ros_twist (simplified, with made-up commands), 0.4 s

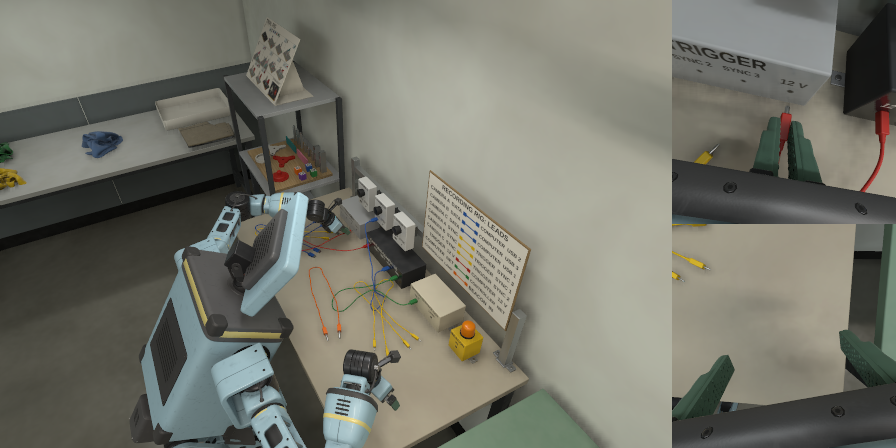R 385 -372 148, 33 9 -94, 26 -97 0, 110. L 677 399 53, 64 0 -77, -1 -100 0, 10. Base. Camera 12 -962 1310, 32 71 -63, 89 -44 -4

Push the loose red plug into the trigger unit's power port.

right_twist: {linear: {x: 0.000, y: 0.000, z: 0.000}, angular: {x: 0.00, y: 0.00, z: 0.00}}
right_gripper: {position: 0.110}
left_twist: {linear: {x: 0.021, y: -0.002, z: -0.008}, angular: {x: 0.00, y: 0.00, z: 0.00}}
left_gripper: {position: 0.000}
cmd_vel: {linear: {x: 0.000, y: 0.000}, angular: {z: 0.000}}
